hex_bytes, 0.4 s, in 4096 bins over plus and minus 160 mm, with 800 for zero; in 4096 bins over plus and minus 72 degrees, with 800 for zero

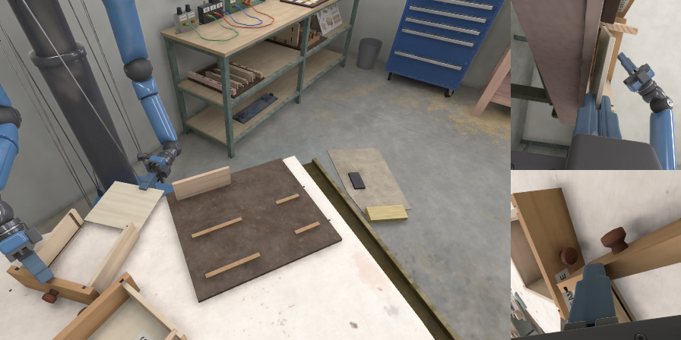R -506 676 323, 49 76 -42, -58 65 50, 0. L -390 769 690, -24 0 -97, 0 -100 0, 4. Base. Camera 1511, 0 70 71, 100 0 0

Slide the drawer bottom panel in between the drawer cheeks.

7FB82482C800800800FF58007FC8B5801804800FFA800800800
